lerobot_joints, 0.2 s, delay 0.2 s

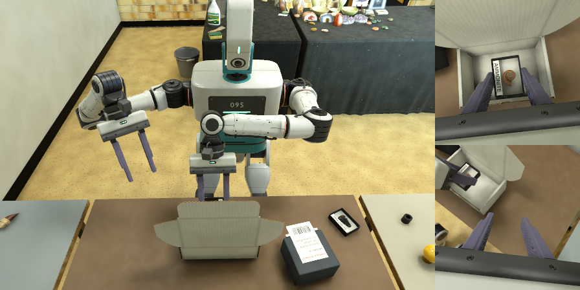R joints 86 64 -39 111 -83 104 17, 454 -283 224, 45 27 -85, 52 -86 0, 58. L joints 105 -1 -84 84 -104 96 86, 504 -76 120, 47 2 -88, 4 -100 0, 57. Torso joints 202. Base. Camera 982 -48 827, -73 -2 -68, -2 100 -1
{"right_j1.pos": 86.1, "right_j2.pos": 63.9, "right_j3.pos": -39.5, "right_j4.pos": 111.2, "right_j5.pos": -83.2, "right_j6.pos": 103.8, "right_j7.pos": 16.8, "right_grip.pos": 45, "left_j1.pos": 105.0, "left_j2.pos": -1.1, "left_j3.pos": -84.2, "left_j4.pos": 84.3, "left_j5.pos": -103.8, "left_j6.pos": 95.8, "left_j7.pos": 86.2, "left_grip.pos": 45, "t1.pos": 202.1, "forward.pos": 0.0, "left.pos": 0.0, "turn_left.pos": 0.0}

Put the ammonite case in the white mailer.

{"right_j1.pos": 86.0, "right_j2.pos": 64.0, "right_j3.pos": -39.4, "right_j4.pos": 111.2, "right_j5.pos": -83.1, "right_j6.pos": 103.7, "right_j7.pos": 16.8, "right_grip.pos": 45, "left_j1.pos": 105.0, "left_j2.pos": -6.6, "left_j3.pos": -84.7, "left_j4.pos": 76.3, "left_j5.pos": -104.8, "left_j6.pos": 94.0, "left_j7.pos": 82.8, "left_grip.pos": 39, "t1.pos": 202.1, "forward.pos": 0.0, "left.pos": 0.0, "turn_left.pos": 0.0}
